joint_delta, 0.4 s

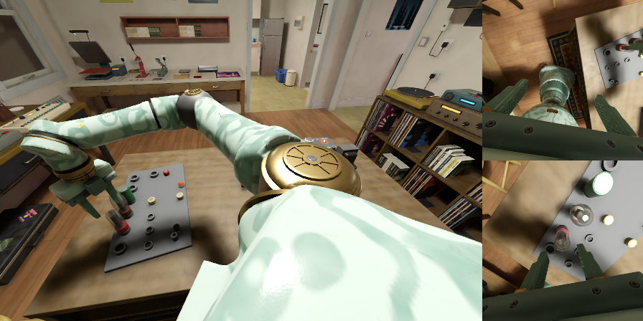R joints 95 43 -95 87 -122 103 19, 523 -244 147, 0 -1 -100, -11 -99 1, 48. L joints 135 10 -104 86 164 -107 104, 409 13 376, 0 0 -100, 0 -100 0, 110. Torso joints 378. Base. Head -72 39. Camera 74 -73 548, 24 -74 -63, -95 -31 0

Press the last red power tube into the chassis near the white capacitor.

R478495500489495478506500 L500500500499500500500500 B500500500
